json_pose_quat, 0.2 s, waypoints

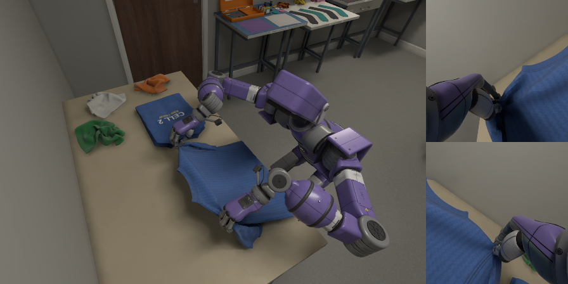R 600 -193 938, 31 1 -95, 95 0 31, 0, tips 16 47 121, 19 59 126, 3 54 124, -13 50 122. L 600 194 938, 31 0 -95, -95 0 -31, 0, tips 16 -47 121, 24 -58 126, 4 -54 124, -13 -49 121. Base. Camera 823 477 1697, -34 -59 -73, -88 48 2
{"right": {"position": [0.600, -0.193, 0.938], "rotation": [0.109, 0.698, 0.699, 0.114], "gripper": 0.000, "thumb": [0.016, 0.047, 0.121], "index": [0.019, 0.059, 0.126], "middle": [0.003, 0.054, 0.124], "ring": [-0.013, 0.050, 0.122]}, "left": {"position": [0.600, 0.194, 0.938], "rotation": [0.112, -0.698, 0.698, -0.112], "gripper": 0.000, "thumb": [0.016, -0.047, 0.121], "index": [0.024, -0.058, 0.126], "middle": [0.004, -0.054, 0.124], "ring": [-0.013, -0.049, 0.121]}, "base": [0.000, 0.000, 0.000]}

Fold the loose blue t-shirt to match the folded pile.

{"right": {"thumb": [0.020, 0.075, 0.104], "index": [0.020, 0.034, 0.115], "middle": [0.005, 0.045, 0.119], "ring": [-0.012, 0.050, 0.122]}, "left": {"position": [0.600, 0.195, 0.938], "thumb": [0.020, -0.075, 0.104], "index": [0.019, -0.033, 0.114], "middle": [0.005, -0.045, 0.120]}, "base": [0.013, 0.000, 0.000]}
